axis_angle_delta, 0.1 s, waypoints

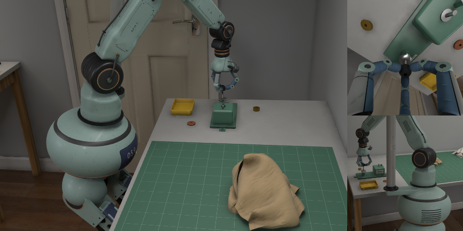R 304 363 872, 0 1 -100, -94 -34 -1, 22, tips 0 -18 132, 17 9 132, -16 9 132. Base. Camera 669 -1220 1549, -31 84 -44, 95 32 -5

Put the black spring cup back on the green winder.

position: 0.0 0.0 0.0; rotation: -0.39 -0.03 -0.92 0.3; gripper: 0.8; thumb: 0.0 0.3 -0.1; index: -0.5 -0.3 -0.2; middle: 0.4 -0.2 -0.3
base: 0.0 0.0 0.0
